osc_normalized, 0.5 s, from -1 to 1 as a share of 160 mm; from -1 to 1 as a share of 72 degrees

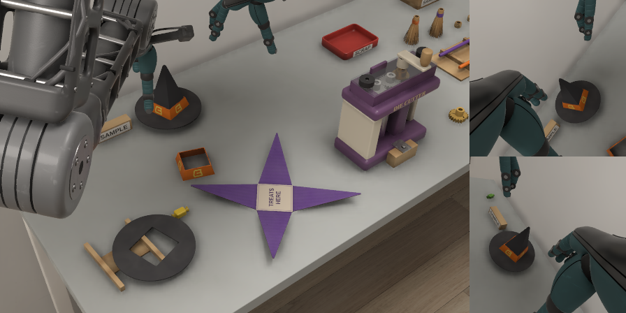R 221 -137 171, 1 1 -100, 94 34 1, 96, tips 15 -12 123, 21 106 124, 4 106 125, -13 107 122. L 248 79 171, 0 0 -100, -82 57 0, 96, tips 15 12 123, 21 -106 124, 4 -106 125, -13 -107 122. Base. Camera -459 590 826, 50 -52 -69, -72 -69 0

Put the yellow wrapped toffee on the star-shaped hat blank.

[0.000, 0.000, 0.000, 0.000, 0.000, 0.000, -1.00, 0.000, 0.000, 0.000, 0.000, 0.000, 0.000, 0.000, 0.000, 0.000, 0.000, 0.000, 0.000, 0.000, 0.000, 0.000, 0.000, 0.000, 0.000, -1.00, 0.000, 0.000, 0.000, 0.000, 0.000, 0.000, 0.000, 0.000, 0.000, 0.000, 0.000, 0.000, 0.038, 0.216, -0.177]
